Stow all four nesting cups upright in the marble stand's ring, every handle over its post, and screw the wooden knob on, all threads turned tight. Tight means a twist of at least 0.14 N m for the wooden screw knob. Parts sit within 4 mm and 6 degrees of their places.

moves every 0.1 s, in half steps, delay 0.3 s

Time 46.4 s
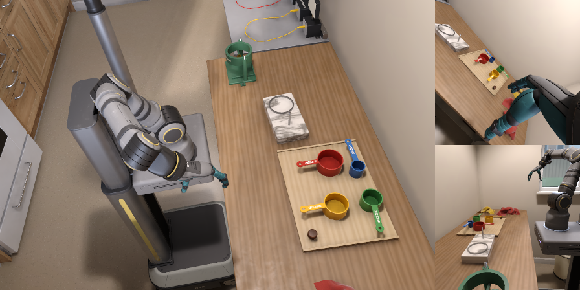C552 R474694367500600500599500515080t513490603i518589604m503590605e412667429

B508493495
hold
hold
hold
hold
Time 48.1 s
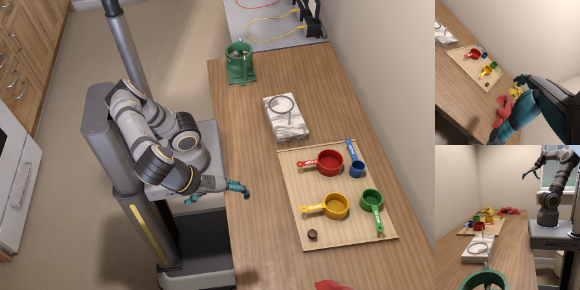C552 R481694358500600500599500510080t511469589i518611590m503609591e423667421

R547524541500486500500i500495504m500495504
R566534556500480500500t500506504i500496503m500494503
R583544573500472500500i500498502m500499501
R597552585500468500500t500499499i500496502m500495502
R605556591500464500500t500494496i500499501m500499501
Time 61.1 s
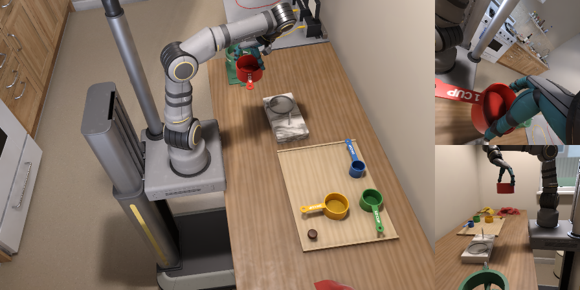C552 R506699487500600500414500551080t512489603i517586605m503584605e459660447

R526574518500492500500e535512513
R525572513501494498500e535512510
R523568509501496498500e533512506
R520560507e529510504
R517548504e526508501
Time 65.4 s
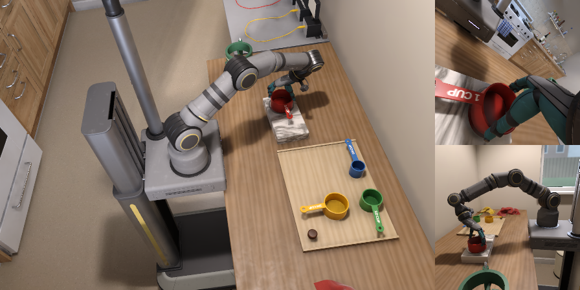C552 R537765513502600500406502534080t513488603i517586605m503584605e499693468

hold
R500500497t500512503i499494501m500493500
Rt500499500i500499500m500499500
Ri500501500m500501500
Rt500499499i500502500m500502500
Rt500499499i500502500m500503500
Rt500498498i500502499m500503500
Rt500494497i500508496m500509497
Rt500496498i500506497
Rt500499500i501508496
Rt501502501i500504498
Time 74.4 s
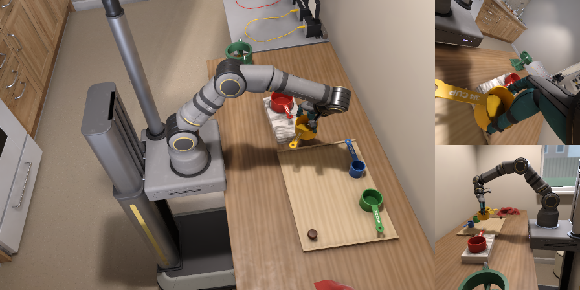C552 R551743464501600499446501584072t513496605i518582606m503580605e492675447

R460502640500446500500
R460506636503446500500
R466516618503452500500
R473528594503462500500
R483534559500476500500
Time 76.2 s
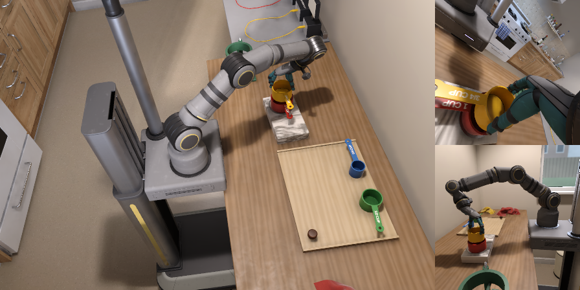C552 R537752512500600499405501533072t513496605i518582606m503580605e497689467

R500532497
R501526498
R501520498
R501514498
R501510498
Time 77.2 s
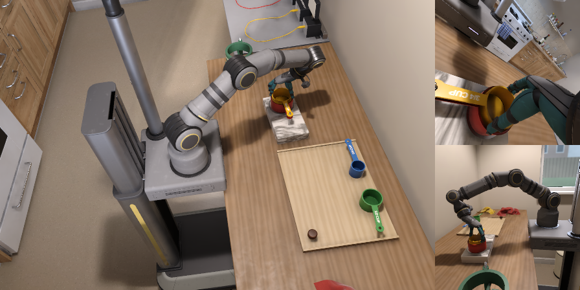C552 R537761512500600498405501532072t513496605i518582606m503580605e498692469

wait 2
Rt500509501i500494501m500495500
Rt500499500i500499500m500499500
Ri500501500m500501500
Rt500499500i500502500m500502500
Ri500502499m500503500
Rt500498499i500503499m500504500
Rt500497499i500504499m500507500
Rt500497499
Rt500497500i500504499
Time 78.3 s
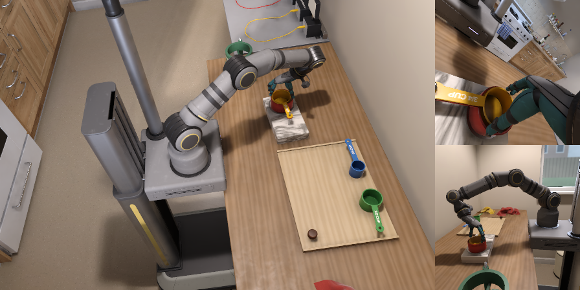C552 R537761512500600498405501532076t513494605i518583606m503583605e498692469

Ri500503499
Rt500499500
hold
hold
hold
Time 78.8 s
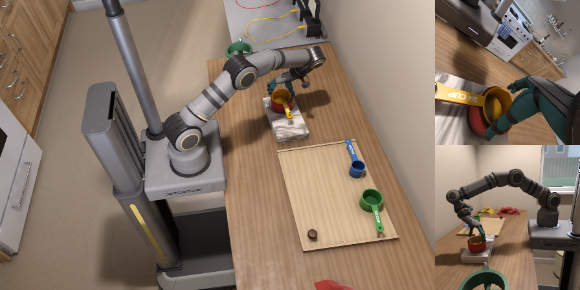C552 R537761512500600498405501532080t513490603i518589604m503589605e498692469

R504484491500504500500t500502501i500499500
R509470480500512500500t500508502i500496501m500498500
R523462457500528500500t500502501i500499501
R533464435502542501500i500499500m500497500
R548474411502558501500
R555482397502568501500
R559490388500574500500
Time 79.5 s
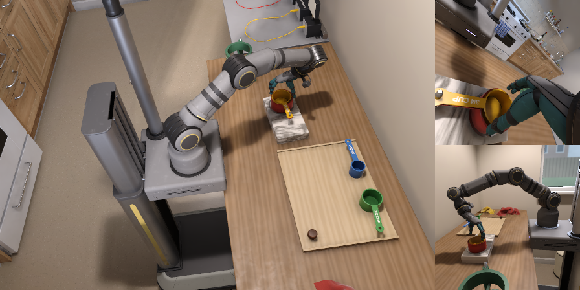C552 R539757508500600498409501542080t513495605i518587605m503588605e498688464

R559496385500576500500
R560498383500578500500e495478452
R562500385500578500500
R562498385500576500500
R562500385500576500500
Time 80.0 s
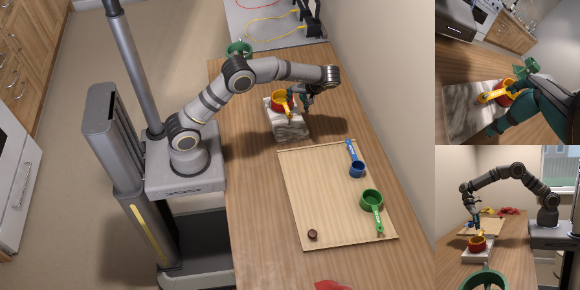C552 R550754487499600499438500579078t512493604i518582606m503586605e497682453

R561498386501576498500
R561500386500576497500
R561500386500576497500
R561500386500576500500
R561500386500578500500
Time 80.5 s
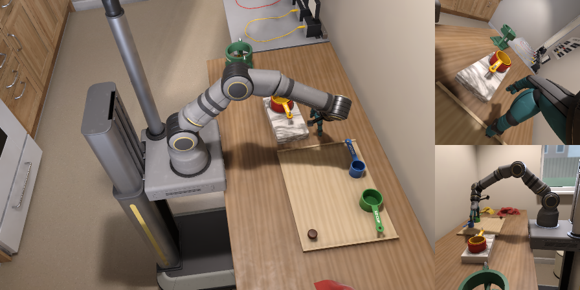C552 R564754462498600500493500600078t512493604i518582606m503586605e497679444

R561498386500578500500
R561498386498576499500e512514484
R561500386498576499500
R561500386498576499500
R561502386500576497500
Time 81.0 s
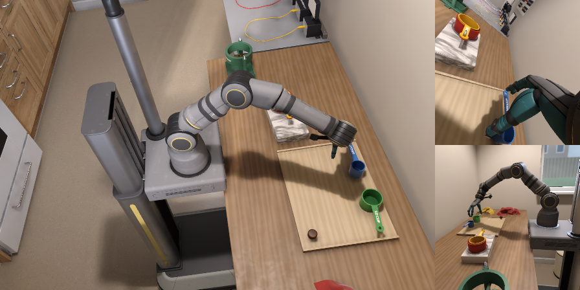C552 R578754434499600501556500583078t512493604i518582606m503586605e498681435

R559512388498576499500
R559528395498572499500
R547550416498558499500
R534564441498542499500
R517562468498524499500
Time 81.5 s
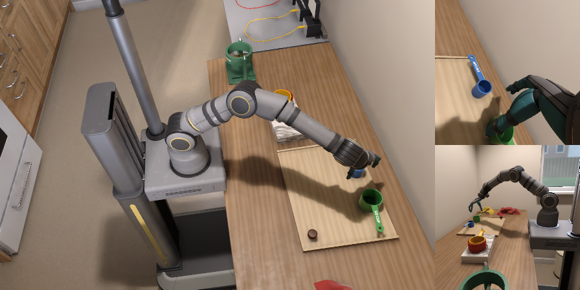C552 R590754411499600501590500544078t512493604i518582606m503586605e502686432

R510548485
R503528495
hold
hold
hold
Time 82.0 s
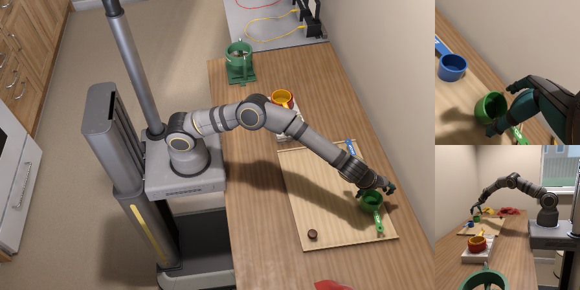C552 R597766398499600501599500515078t512493604i518582606m503586605e507696429

hold
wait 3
R504512505t500503500i500503499m500498500
R507522507498498499500t500506500i500500499m500495500
R507526507i500500499
R505518503t500505500i500501499m500495500
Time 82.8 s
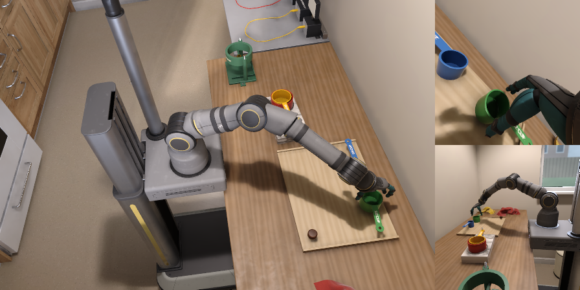C552 R597768398500600500599500515078t512493604i518582606m503586605e507696429

R503510500t500505500i500503498m500495500
Rt500505500m500495500
Rt500505500i500508498m500495500
Rt500505500m500495500
Rt500501500m501500500
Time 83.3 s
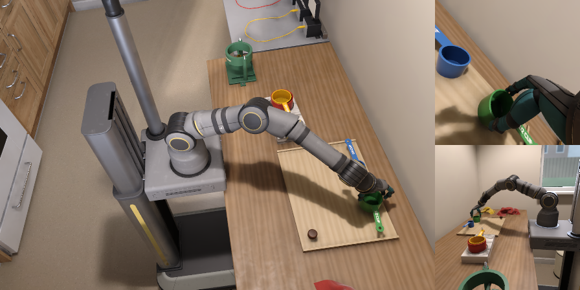C552 R598772399500600499599500516065t513501604i517579607m503579605e508699429

Rt500508501i500497501m500498500
Rt501517499i500490502m500495499
Rt501522498i500487502m500492499
Rt500518498m500490499
Rt500519498i500491501m501486499
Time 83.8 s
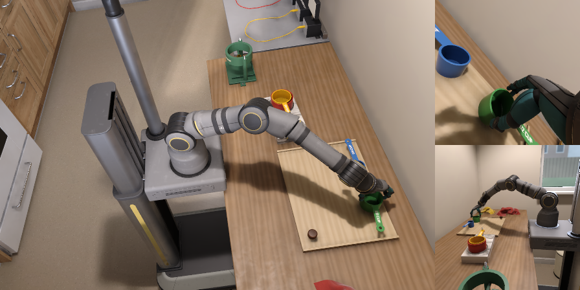C552 R598772399500600499599500516063t513505605i517584606m503577605e509699429

hold
hold
R500480500
R499458502
R497428505e488470516
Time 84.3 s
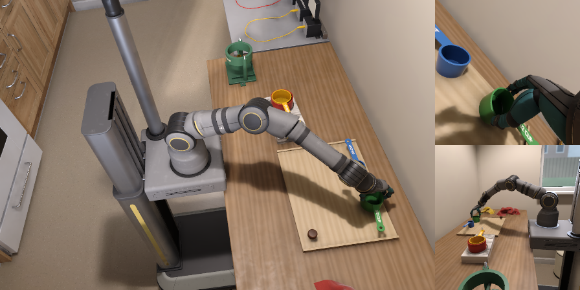C552 R598772399500600499599500516058t513508605i518579607m503577605e509699429

R491406513e481456523
R478392538501498498500e466434537
R463392567501496498500e450416550
R445416596501494498500
R434446615500492500500
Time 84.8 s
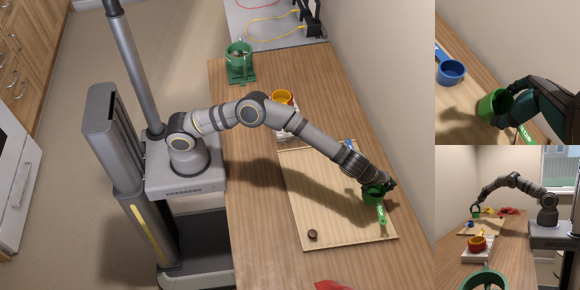C552 R597757402501600500599499516058t513507605i518579607m503577605e505691433

R427474627500492500500
R424490632500490500500
R423498634500490500500
R423500634500490500500
R423500634501492498500
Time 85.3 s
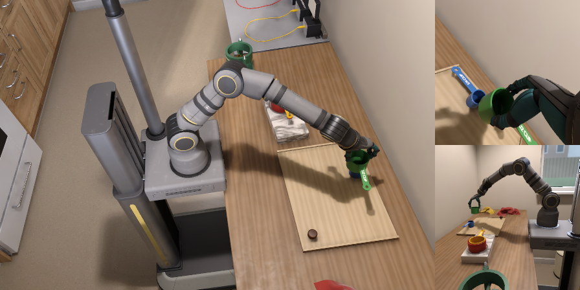C552 R585745423503600500598498520058t513507605i518579607m503577605e492675443

R424500632501492498500
R424500632501492498500
R425500631500490500500
R425500631500490500500
R425500631500490500500
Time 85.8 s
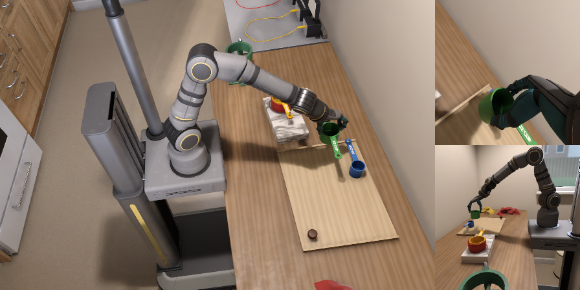C552 R567745456505600500596496527058t513507605i518579607m503577605e471663449

R427500632503492500500e455492515
R426500633503492500500
R426500633501492498500
R425502631501492498500
R433506616501492498500
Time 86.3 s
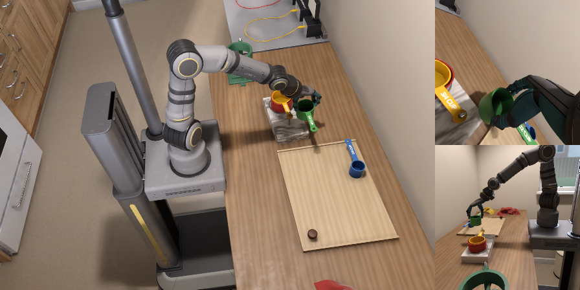C552 R552745482506600501594495533058t513507605i518579607m503577605e461661450

R444512597
R461520566502496501500
R478524538
R491518516502498501500
R498508503
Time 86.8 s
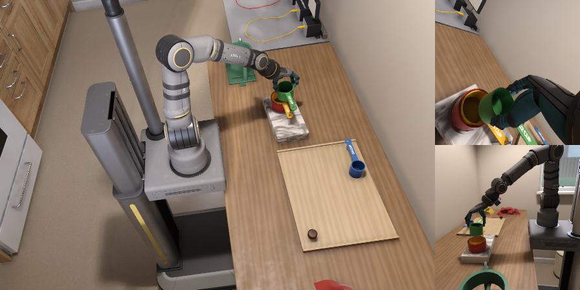C552 R538747508507600501592493538058t513507605i518579607m503577605e454662459

hold
hold
hold
hold
hold
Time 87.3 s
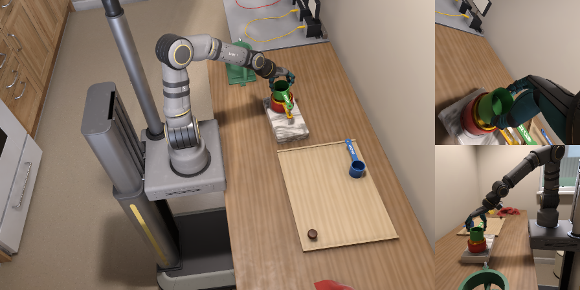C552 R535750512506600502592494539058t513507605i518579607m503577605e453663463

hold
hold
R503498500
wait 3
R504500498497502498500
R508500499492502497500t499520497i499492501m501488499
R508504499492502497500
R506512499
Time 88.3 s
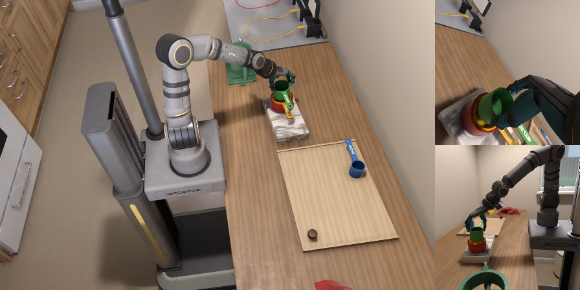C552 R536750512506600501592494538058t513507605i518579607m503577605e453663463

R501524498
R501534498
R501536498
R501534498
R501528498
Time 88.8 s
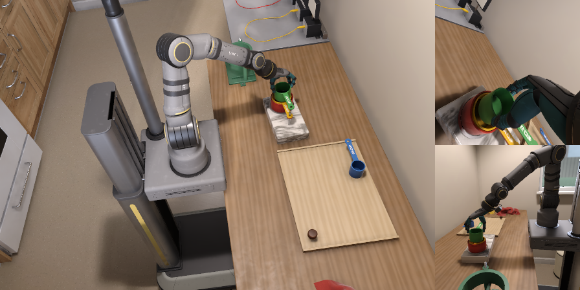C552 R537752512508600498592494538058t512507605i518579607m504577605e453665467

R501522498
R501514498
R501510498
hold
hold
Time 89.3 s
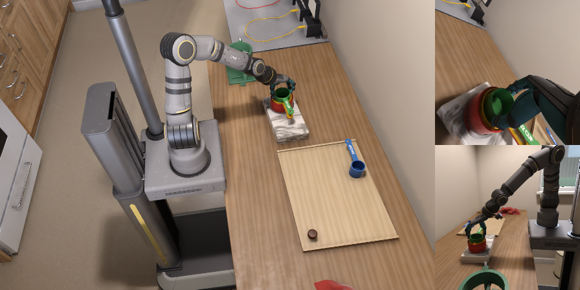C552 R537759512508600498592494538058t512507605i518579607m504577605e454667471

hold
hold
Rt501520498
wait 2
Rt500510500i499496501m500494500
Rt499500500i500500501m500500501
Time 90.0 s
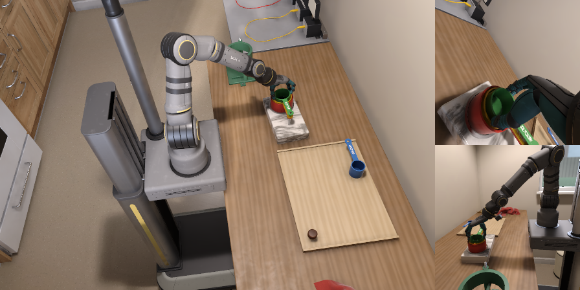C552 R537760512508600498592494538058t513507605i518578607m504577605e455667471

Rt500499500i500501500m500501500
Rt500499500i500501500m500502500
Rt500499500i500502500
Rt500498500i500503499m500503500
Rt500491500i500507498m500504500
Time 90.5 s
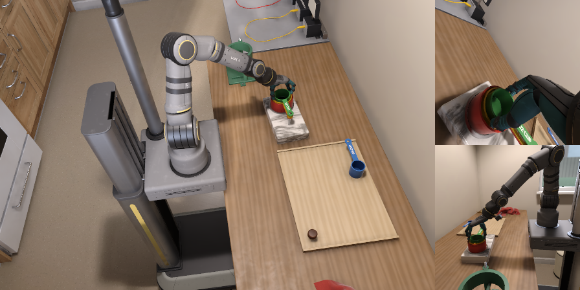C552 R537760512508600498592494538062t512504605i518580607m503579606e455667471

Ri500508498m500503500
Ri500507498
Ri500502499
hold
Ri500497501
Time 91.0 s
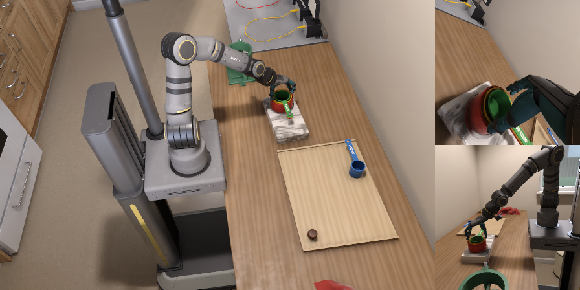C552 R537760512508600498592494538076t512496605i518587605m503583606e455667471

Ri500497501
Ri500497500
hold
hold
R506486492500502500500t500504500i500497500m500496500
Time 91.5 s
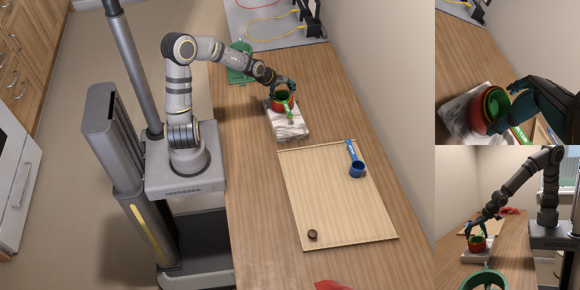C552 R537760512508600498592494538075t512495605i518584606m503583606e455667471

R513470482500504500500i500496500
R529462459502512501500t500504500i500496500
R545464436500518503500i500499500m500500499
R565474411500524503500t500509501i500494501m500497500
R575482397500528503500t500501500i500499500m500500499
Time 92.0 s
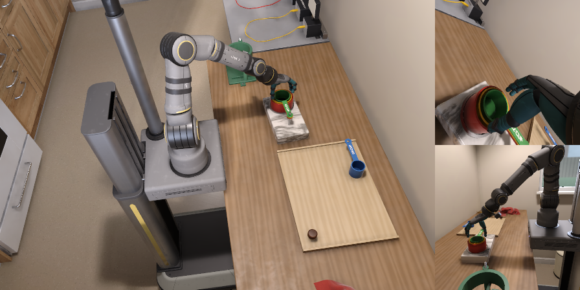C552 R539756509508600498593494535067t513499605i518579605m503579606e455666469

R581490388502532501500t500507500i500494500m500497500
R583496385500534503500t500497499i500503499m500501500
R583500385500534503500
R585500383500532503500m500501500
R582500384502532501500
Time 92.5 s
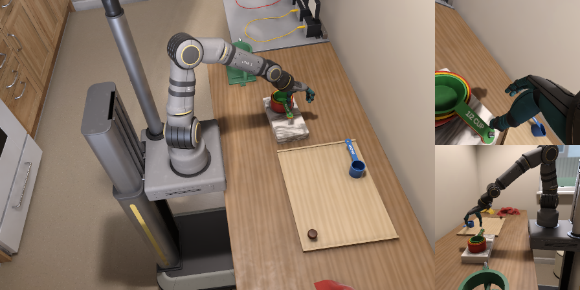C552 R554753487505600497599496514058t513505605i518574606m503577605e462665464

R583498385502532501500
R583500385502534501500
R583500385503534502500e569534495
R582500384503532502500
R582502384502532501500
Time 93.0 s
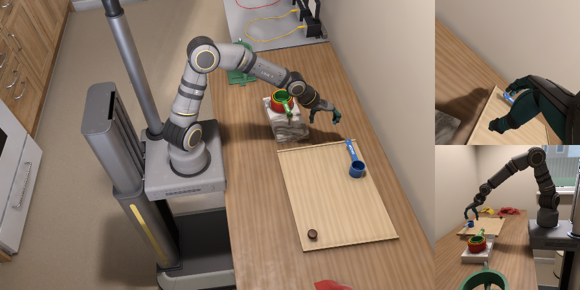C552 R570753465502600497600498492064t512501604i518578605m503578605e473668463

R579516387503532500500
R574536395503530500500
R558556418501524498500
R538568446500516500500
R520564472
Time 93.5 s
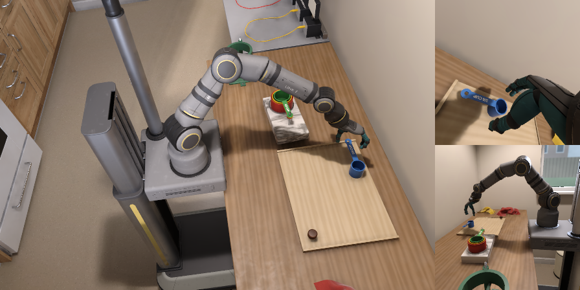C552 R588754439500600499594500467064t512501604i518578605m503578605e489677460

R508548489
R502526497
R500512500
hold
hold
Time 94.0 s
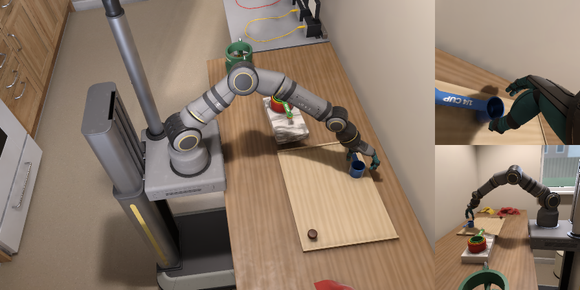C552 R595767430499600500591501459064t512501604i518578605m503578605e501688457

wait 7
R499510502t500506500i500494500m500495500
R498522503501500498500
R498526503i500494500m500495500
R497520500t500505500i500494500m500495500
Rt500505500i500494500m500495500
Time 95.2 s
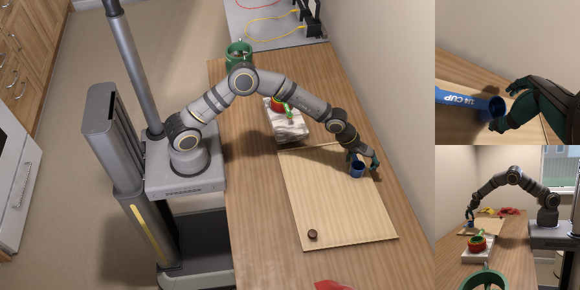C552 R595768430500600500591500459062t512502604i518577605m503577605e501688457

Rt500505500i500494500m500495500
Rt500505500i500495500m500495500
Rt500499500i500500501m500495500
Rm500495500
Rt501500500m500499500
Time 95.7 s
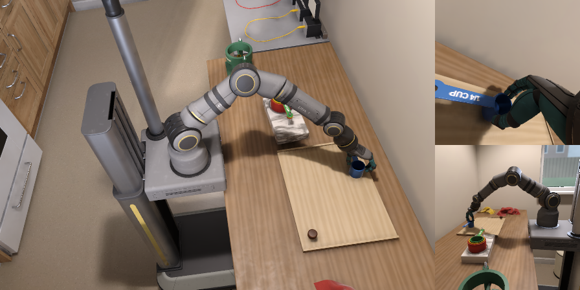C552 R595772430500600500591500459046t512510604i518567605m503569605e502689457

Rt501509499i500494499m500499499
Rt501518498i500489498m500497499
Rt501522496i500486497m500494498
hold
Rt501521496i499486498m500492499
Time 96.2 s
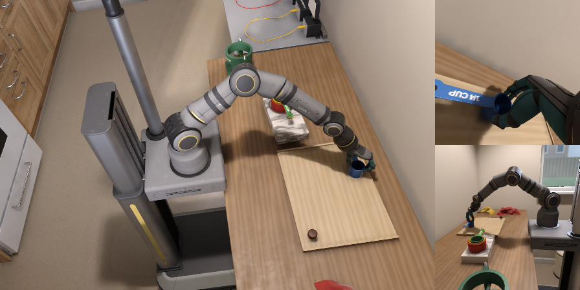C552 R594772430500600500591500459042t513511604i518566606m503566605e502689457

hold
hold
Rt501515498i499490498m501495499
hold
R500496500
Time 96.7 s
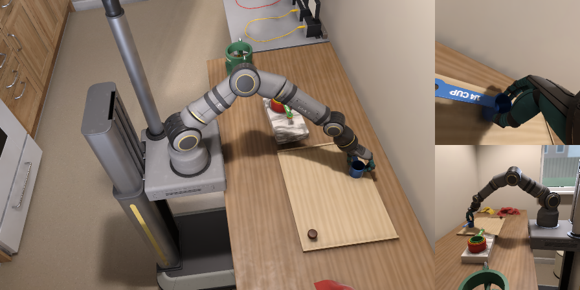C552 R594772430500600500591500459040t513512604i518565606m503565605e502689457

R500480500500498500500
R499460502500496500500
R493432510500488500500
R485412521500476500500
R470406543502452501500
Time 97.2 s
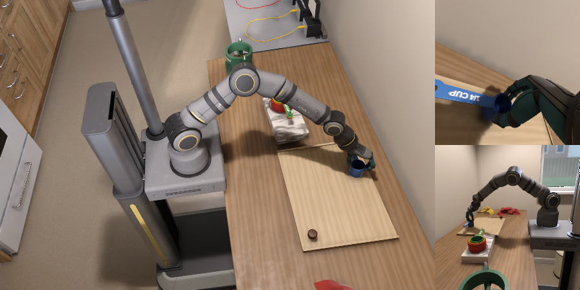C552 R595770431500600500591500459041t512511604i518565605m504565605e502689457

R456414559502430501500t501518497i500489498m500494498
R445436574500412500500t501520496i500488498
R440456585500402500500t501522495i500486497m500493498
R439476589500396500500t501522496e467472443
R438488591502394501500i499486498
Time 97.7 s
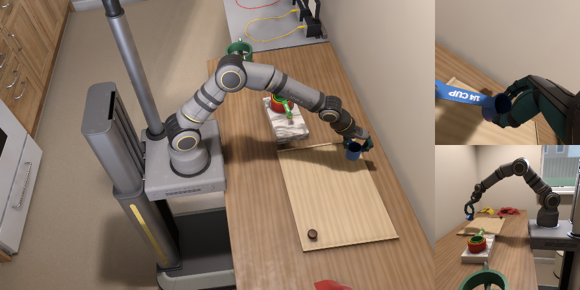C552 R589753439500600501599500490041t512511604i518565605m503565605e493677450

R437496593502392501500
R435500592502394501500
R435500592502394501500
R435500592502394501500
R435500592502394501500
